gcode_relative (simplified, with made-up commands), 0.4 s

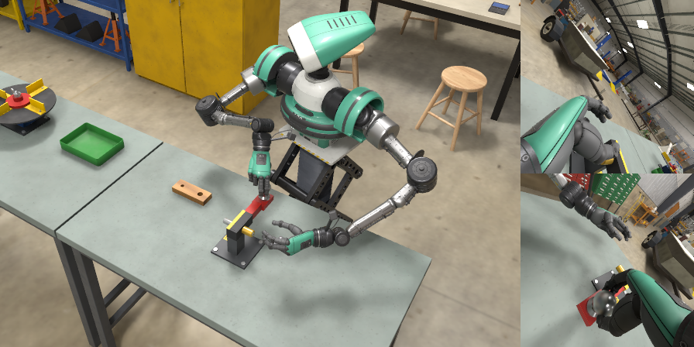R 372 81 158, 1 0 -100, 73 68 0, 37, tips 13 20 124, 24 73 125, 6 71 125, -10 41 57, -22 41 52. L 518 259 192, 24 -97 -1, -97 -24 1, 45, tips 15 -17 124, 24 -76 125, 6 -77 125, -10 -40 66, -21 -39 60. Base. Camera 1394 1057 1482, -53 -52 -66, -71 70 2

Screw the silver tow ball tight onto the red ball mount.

T1 G91 G1 X0.0 Y0.0 Z-0.5 A0.2 B0.0 C-23.7 S18.8
T1 M100 (thumb) 1.5 21.0 -9.8
T1 M100 (index) -1.3 -12.9 -5.0
T1 M100 (middle) -0.6 -11.0 -5.0
T1 M100 (ring) 0.1 1.8 -0.9
T1 M100 (little) -0.3 1.0 0.1
T2 G91 G1 X0.0 Y0.0 Z0.0 A0.0 B0.0 C0.0 S44.7
